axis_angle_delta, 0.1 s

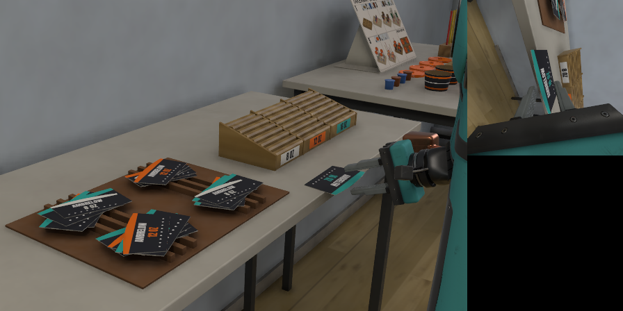R 336 -415 7, 93 -5 -38, 38 -2 93, 37. Camera 16 602 430, 48 -81 -34, -86 -51 2

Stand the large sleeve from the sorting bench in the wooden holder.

position: 1.0 -0.2 -0.1; rotation: -0.03 -1.00 0.00 11.8; gripper: 3.0
